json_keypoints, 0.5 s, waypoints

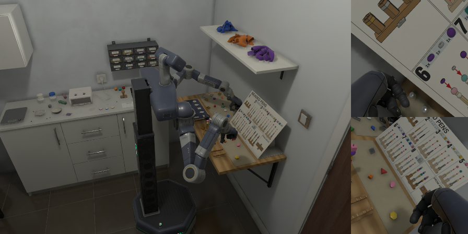R 321 -291 1067, 0 0 -100, 87 49 0, 13, tips 17 27 106, 18 66 108, 6 43 74, -10 40 66, -21 39 59. L 633 162 925, -1 1 -100, -95 31 2, 10, tips 17 -29 106, 17 -65 108, 6 -43 74, -10 -40 66, -21 -39 60. Base. Camera -297 -1358 2062, 23 79 -57, 96 -28 0
{"right": {"points": [320.6, -291.2, 1186.7, 306.3, -299.1, 1066.7, 335.0, -282.8, 1066.8], "thumb": [17.0, 26.8, 106.3], "index": [17.5, 66.4, 107.6], "middle": [6.2, 43.2, 73.9], "ring": [-9.7, 40.3, 65.8], "little": [-21.4, 39.4, 59.2]}, "left": {"points": [634.6, 160.7, 1045.4, 618.7, 166.7, 925.7, 647.1, 157.3, 925.2], "thumb": [17.4, -29.3, 106.2], "index": [17.5, -65.3, 108.0], "middle": [6.4, -43.2, 73.9], "ring": [-9.8, -40.3, 65.9], "little": [-21.3, -39.2, 59.5]}, "base": [0.0, 0.0, 0.000]}

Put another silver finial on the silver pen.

{"right": {"points": [320.2, -291.1, 1186.5, 305.9, -299.0, 1066.5, 334.6, -282.7, 1066.5], "index": [17.5, 66.3, 107.5], "middle": [6.2, 43.6, 73.4], "ring": [-9.7, 40.3, 65.9], "little": [-21.2, 39.5, 59.3]}, "left": {"points": [656.8, 159.3, 1014.2, 642.1, 165.5, 894.3, 670.3, 155.2, 894.1], "thumb": [17.4, -29.1, 106.3], "index": [17.4, -65.4, 108.1], "middle": [6.4, -43.2, 74.0], "ring": [-9.8, -40.3, 66.0], "little": [-21.0, -39.5, 60.0]}}
